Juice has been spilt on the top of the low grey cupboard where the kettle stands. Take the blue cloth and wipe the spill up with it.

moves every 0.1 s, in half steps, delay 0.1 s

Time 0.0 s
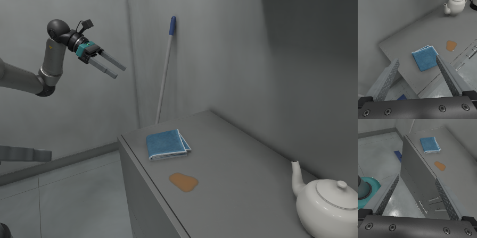C528 R435552320520564574598483488080e370552260 L446556443581558490487500401080e360575464

hold
L511510496
L530526489
L549542484
L565554479500498502500
L571562476499492508500
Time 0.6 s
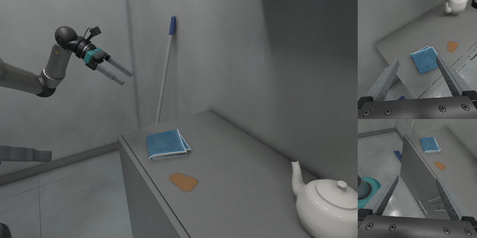C528 R435552320520564574598483488080e370552260 L453563440581558490487500401080e360575464

L571564476500486514500
L571566476499484518500
L571566478499482520500
L568568481499482520500e576480481
L564572483499482518500e576512456
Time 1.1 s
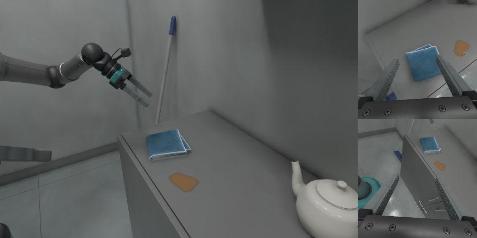C528 R435552320520564574598483488080e370552260 L472581434571570500501499400080e374566466

L558578482499482520500
L552582483499482520500
L541590485499482520500
L528596489499482518500
L515580493498486514500
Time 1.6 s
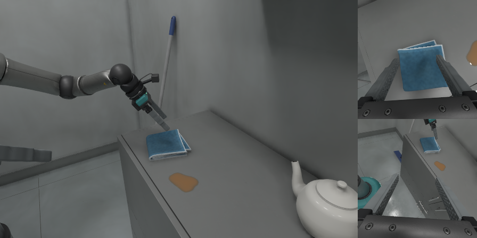C528 R435552320520564574598483488080e370552260 L486603430556582510517500402080e392572451

L507552497
L502526500500498502500
hold
hold
hold
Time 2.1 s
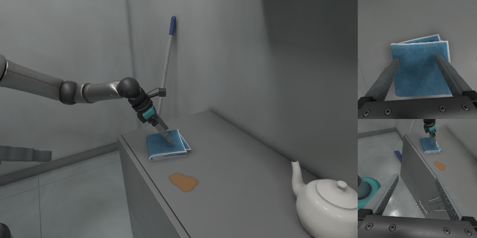C528 R435552320520564574598483488080e370552260 L487613429552585512522500402080e394575446

L498500500
L498504500
L498508500
L498510500
L498512500
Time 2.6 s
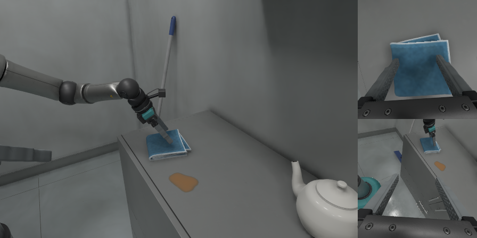C528 R435552320520564574598483488080e370552260 L487614429552585512522500402080e394576446

L500512500
L500512498
L498510498
L498510500
L500510500
